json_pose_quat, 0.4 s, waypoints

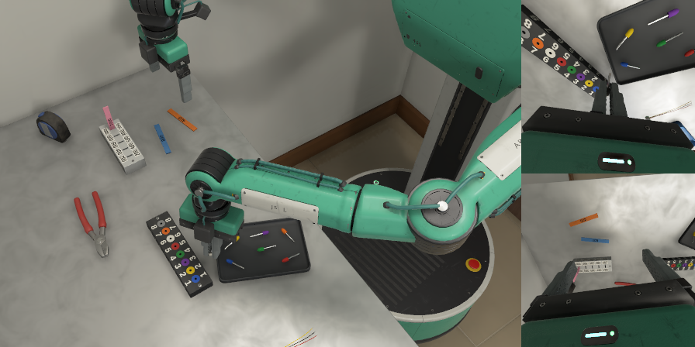R 550 -376 1019, 0 0 -100, 0 100 0, 110. L 683 -66 872, 14 8 -99, -50 86 0, 7. Camera 937 394 1809, -38 -46 -80, -77 64 0
{"right": {"position": [0.550, -0.376, 1.019], "rotation": [0.001, 0.000, -1.000, -0.001], "gripper": 0.110}, "left": {"position": [0.683, -0.066, 0.872], "rotation": [0.081, -0.259, 0.962, 0.020], "gripper": 0.007}}

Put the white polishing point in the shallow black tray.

{"right": {"rotation": [0.001, 0.000, -1.000, 0.000]}, "left": {"position": [0.650, -0.049, 0.861], "rotation": [-0.140, -0.258, 0.955, -0.042], "gripper": 0.000}}
